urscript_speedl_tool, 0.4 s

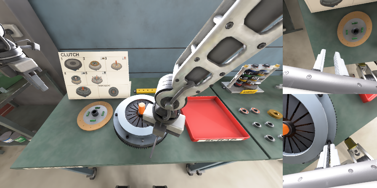R 64 348 144, 0 100 0, 91 0 -42, 5. L -419 257 298, 0 100 0, 94 0 -34, 24. Base. Head 0 45. Camera 489, 0 71 71, 100 0 0

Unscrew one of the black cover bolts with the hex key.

speedl(in_tool([0.001, 0.006, 0.001, 0.02, 0.00, -0.56]), a=5) # right
rq_move(254) # right
speedl(in_tool([0.000, 0.000, 0.000, 0.00, 0.00, 0.00]), a=5) # left
rq_move(200) # left
set_base([0.000, 0.000, 0.000])
set_head([0.00, 0.00])
